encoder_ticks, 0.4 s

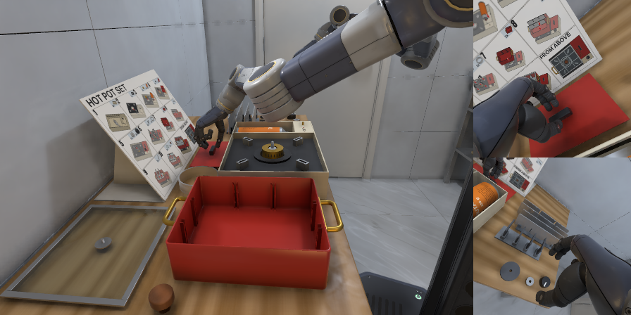R joints 90 60 -72 107 68 -77 -8, 440 -375 191, 0 0 -100, 97 26 0, 69, tips 15 5 124, 24 88 126, 6 88 125, -10 40 65, -21 39 59. L joints 0 61 -76 52 22 -71 78, 634 14 41, 0 0 -100, -94 -34 0, 23, tips 15 -28 124, 24 -66 125, 6 -66 125, -10 -40 66, -21 -39 59. Torso joints 609. Base. Camera 161 735 399, 42 -80 -43, -89 -45 -5
3066,2727,1226,3260,2827,1177,1957,69,15,5,124,24,88,126,6,88,125,-10,40,65,-21,39,59,2051,2740,1188,2634,2300,1236,2937,23,15,-28,124,24,-66,125,6,-66,125,-10,-40,66,-21,-39,59,609,0,0,2048

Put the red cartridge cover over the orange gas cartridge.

3066,2727,1226,3260,2827,1177,1957,69,15,5,124,24,88,125,6,89,125,-10,40,66,-22,39,58,2042,2725,1186,2612,2288,1259,2945,26,15,-26,124,24,-67,125,6,-67,125,-10,-40,66,-21,-39,59,609,0,0,2048
